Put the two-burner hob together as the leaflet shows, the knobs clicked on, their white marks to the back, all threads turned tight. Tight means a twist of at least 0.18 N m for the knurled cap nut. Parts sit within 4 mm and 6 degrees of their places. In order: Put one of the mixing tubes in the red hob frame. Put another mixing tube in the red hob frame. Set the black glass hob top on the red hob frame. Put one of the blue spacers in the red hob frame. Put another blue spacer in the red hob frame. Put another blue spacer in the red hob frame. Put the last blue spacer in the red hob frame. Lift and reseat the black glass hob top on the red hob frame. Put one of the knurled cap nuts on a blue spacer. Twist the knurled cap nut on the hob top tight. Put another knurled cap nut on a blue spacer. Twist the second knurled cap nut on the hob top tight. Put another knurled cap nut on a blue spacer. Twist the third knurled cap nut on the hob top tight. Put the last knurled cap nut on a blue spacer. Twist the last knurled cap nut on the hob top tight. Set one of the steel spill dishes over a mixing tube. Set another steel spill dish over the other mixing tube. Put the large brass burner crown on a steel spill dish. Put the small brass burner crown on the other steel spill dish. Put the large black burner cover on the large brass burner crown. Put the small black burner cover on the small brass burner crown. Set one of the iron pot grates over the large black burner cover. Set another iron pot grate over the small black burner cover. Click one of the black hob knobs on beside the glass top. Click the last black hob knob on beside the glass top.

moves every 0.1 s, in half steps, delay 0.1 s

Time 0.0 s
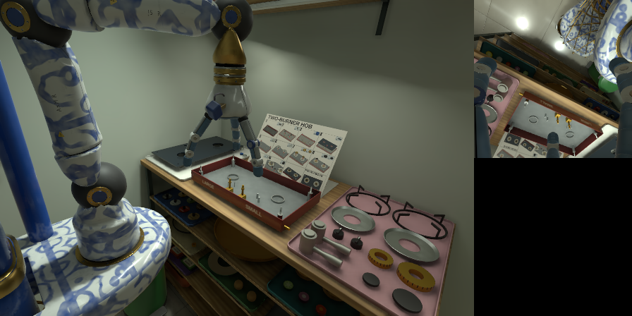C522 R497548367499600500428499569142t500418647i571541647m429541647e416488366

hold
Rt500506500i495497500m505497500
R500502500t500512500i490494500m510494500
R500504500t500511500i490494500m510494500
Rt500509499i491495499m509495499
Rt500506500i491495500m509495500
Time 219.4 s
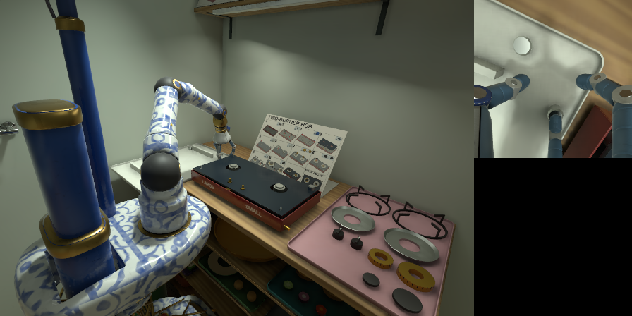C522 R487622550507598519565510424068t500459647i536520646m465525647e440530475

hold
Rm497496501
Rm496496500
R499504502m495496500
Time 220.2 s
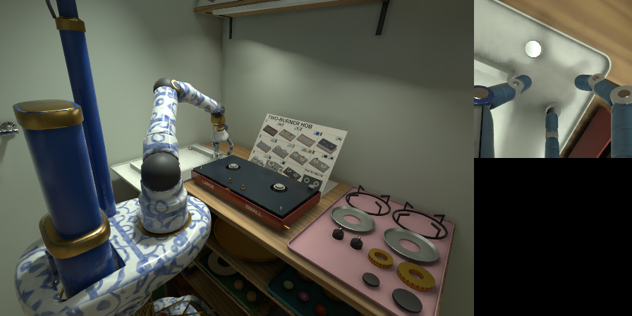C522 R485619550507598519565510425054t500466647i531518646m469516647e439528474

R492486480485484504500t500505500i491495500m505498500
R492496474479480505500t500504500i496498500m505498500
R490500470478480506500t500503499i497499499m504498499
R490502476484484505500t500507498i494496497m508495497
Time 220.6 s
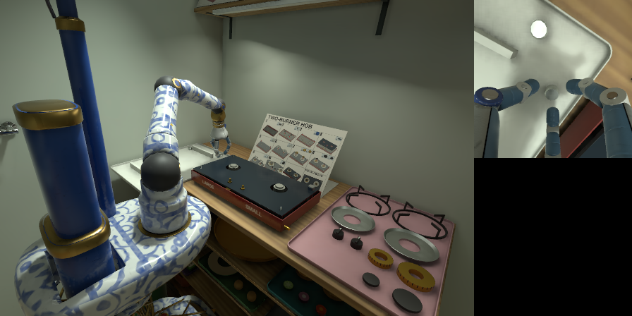C522 R483617544501600505576502435036t500474646i523514646m478513646e441528474

R495502484489490505500t500501499i498499499m502499499
R497500490493494503500t500503499i495497498m504498498
R500500497t500498502i502501502m497502502
Rt500498501
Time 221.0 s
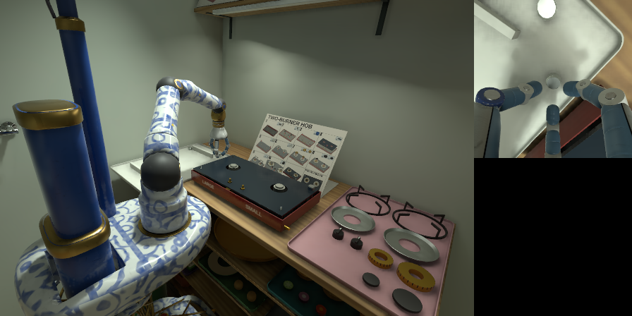C522 R482617542500600501578501438031t500476646i520512646m480512646e442529474

Rt500498501
R500502500
R501516498
R502532497
R502538497
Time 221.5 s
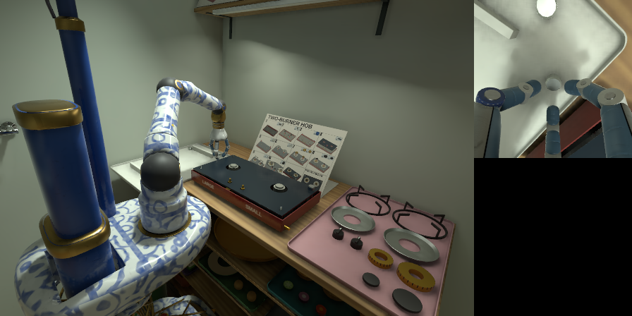C522 R482621542500600501578500438035t500474647i522512647m478513647e442530475

R501538498
R500530500500500500500
R500520500
R500510500
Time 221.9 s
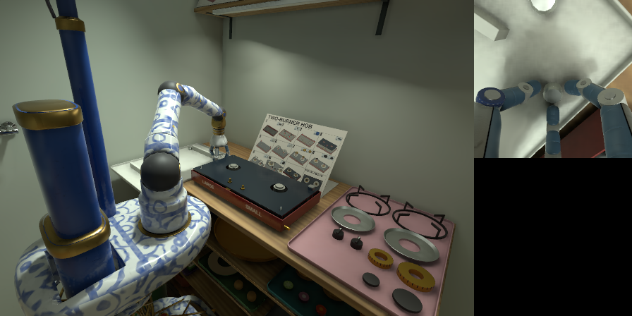C522 R482628542500600500578500437035t500474647i522512647m478513647e442533477

hold
Rt500502500i498499500m502499500
Rt500508500i493496500m507496500
Rt500512500i489494500m511494500
Ri492496500m508495500
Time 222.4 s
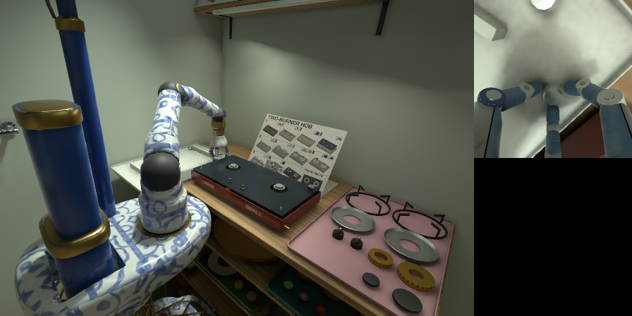C522 R482628541500600500578500437026t500479647i518511647m481511647e442533477

Rt500502498i495497497m504498498
Rt500505496i491494494m507496495
Rt500507495i489493492m510494493
Ri490494494
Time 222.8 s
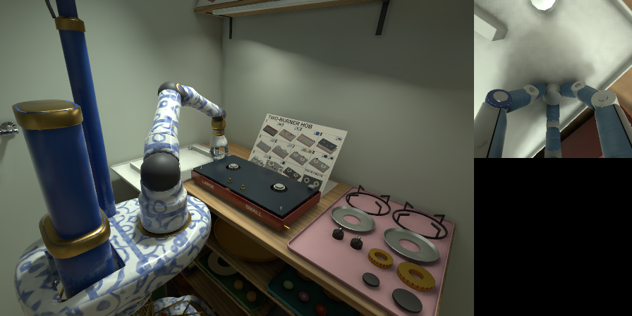C522 R482628541500600500578500437020t500481646i516509646m484509646e442533477

Rt500506497i492495496m507497496
Rt500505498i494496497m505498498
hold
R500496500
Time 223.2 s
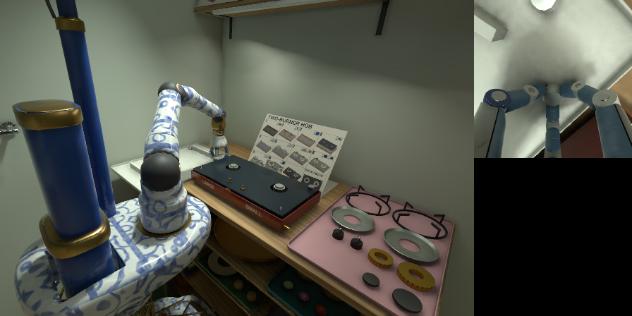C522 R482628542500600500578500437021t500482646i516509646m484509646e442533477

R500478500
R501452498
R502424497
R502406494
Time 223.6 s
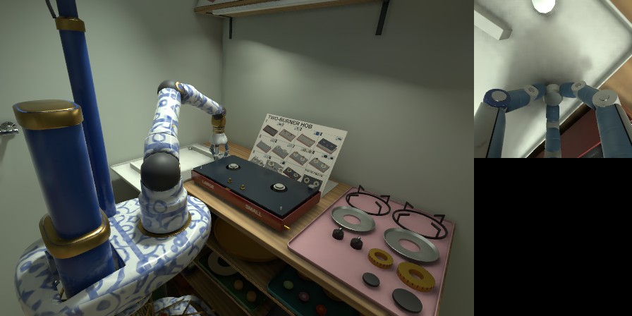C522 R483621541500600501578500437021t500481646i516509646m484509646e442528474

R510414475498494499500i493495497m507496497e498462472
R522434456497484500500t500506497i491494496m508496496e502460467
R528458444499474502500t500507497i490494495m509495496
R535478431499466502500
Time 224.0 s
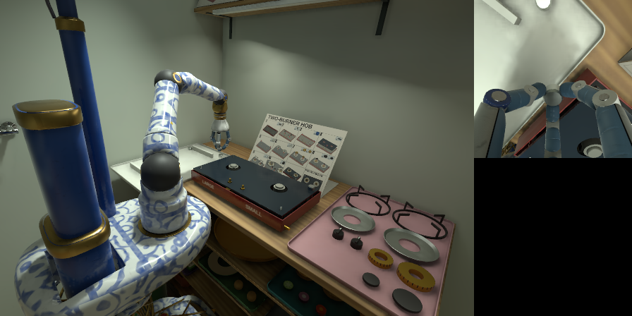C522 R486604535500600501583500444020t500482646i516509646m484509646e443519466

R538490424498464499500
R542496419498464499500
R541498416497462500500
R542498415497462500500
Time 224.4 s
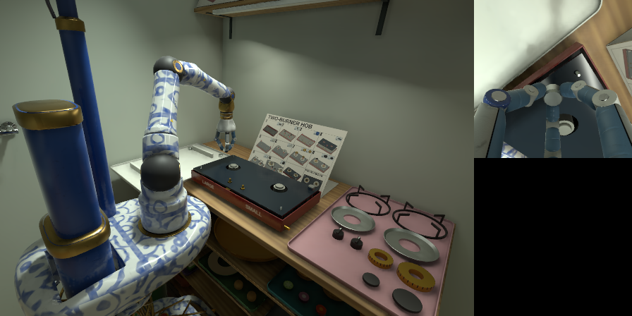C522 R495601518500600501595500470020t500482646i516509646m484508646e448509455

R544498416498464499500
R544498416498464499500
R541498416497464500500
R542498419497464500500
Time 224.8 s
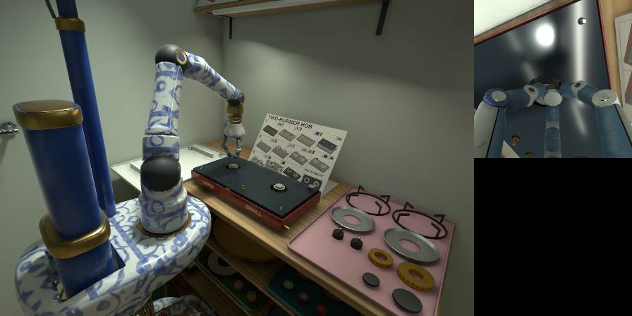C522 R504601499500600501600500498020t500482646i516509646m484508646e453502444

R543498417498462499500e517482460
R543498417498462499500
R541496416497464500500
R544496416497464500500
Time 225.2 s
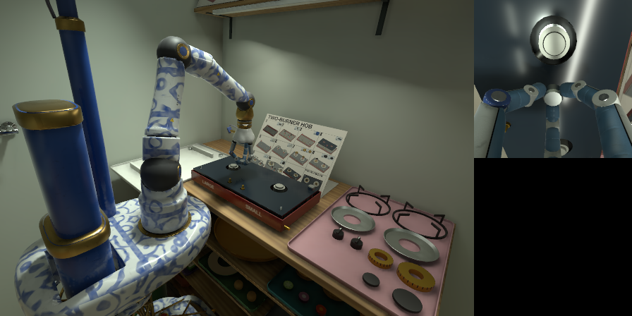C522 R514601481500600501596500527020t500482646i516509646m484508646e458498435

R543498417498464499500
R541498416498464499500
R541498416497464500500
R543498417497464500500
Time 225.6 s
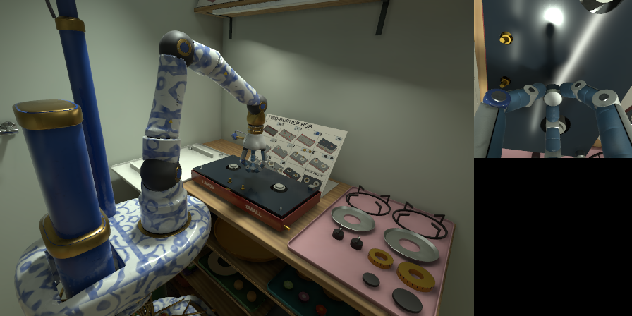C522 R523600462500600501585500552020t500482646i516509646m484508646e461496427

R543498417498462499500
R541498416498462499500
R541496416498464499500i491493495m509496496
R542496419498464499500
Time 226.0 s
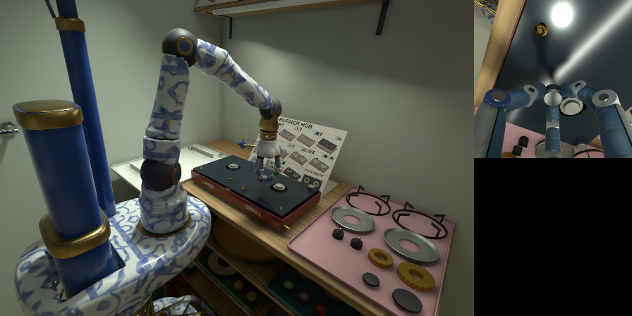C522 R533600443500600501567500575020t500482646i516509646m484508646e465496422

R542498419497462500500
R542498419497462500500
R536500430498466499500
R530502442498468499500
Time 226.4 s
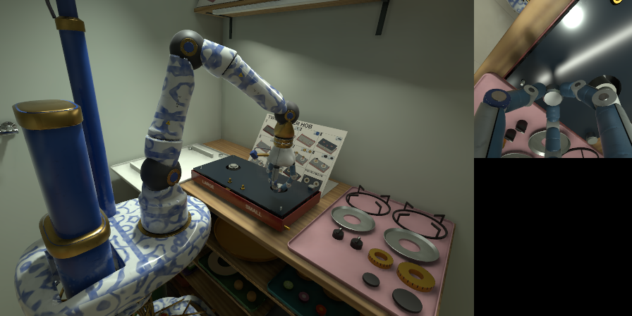C522 R543599423500600500540500592020t500482646i516508646m485509646e471497421

R522512459498480499500
R513522475
R507516487
hold
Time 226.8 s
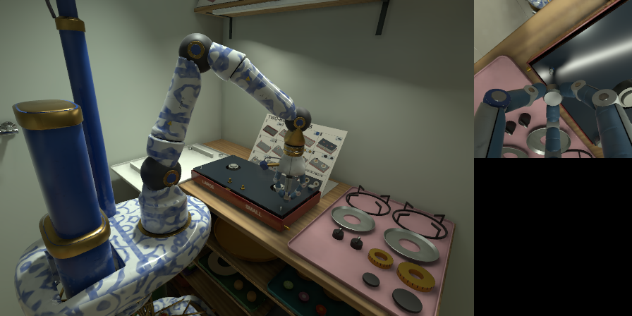C522 R546603417500600500532500595020t500482646i516508646m485509646e476498422

hold
R488506499
R480512498500500497500t500511495i485492492m513492493
R480512498t500512494i484491491m514491492
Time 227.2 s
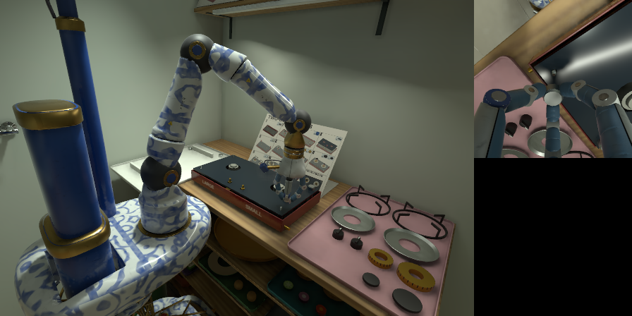C522 R545604417500600500532500595020t500482646i516508646m485509646e474498421

R486512499t500513494
R493512500t500508497i489493495m509495496
R497510500e503502510
R498506499i489493494m509495495
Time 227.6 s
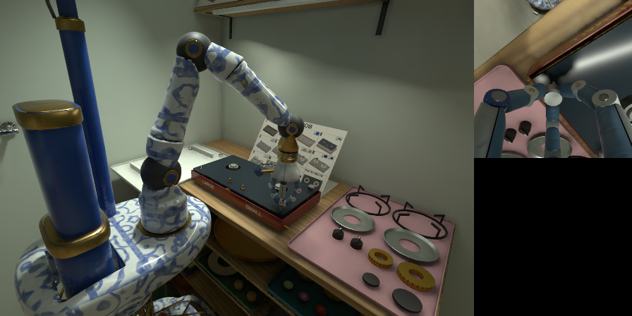C522 R542606416501600500532500595020t500482646i516509646m485508646e474497422

hold
R500500500
hold
hold
